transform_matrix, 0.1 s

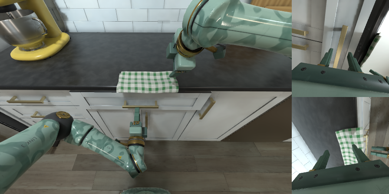R 551 -99 267, 56 9 -83, -83 0 -56, 72. L 474 40 45, 100 1 -1, 1 1 100, 46. Base. Head 0 50. Camera 193 0 505, 64 0 -77, 0 -100 0
right matrix: 0.052 -0.828 0.558 0.551 -0.996 -0.005 0.086 -0.099 -0.069 -0.560 -0.825 0.267; gripper: 0.072
left matrix: -0.005 0.008 1.000 0.474 1.000 0.009 0.005 0.040 -0.009 1.000 -0.008 0.045; gripper: 0.046
base: 0.000 0.000 0.000
head: 0.000 0.873

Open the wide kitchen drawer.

left matrix: -0.003 0.012 1.000 0.474 1.000 0.009 0.003 0.039 -0.009 1.000 -0.012 0.042
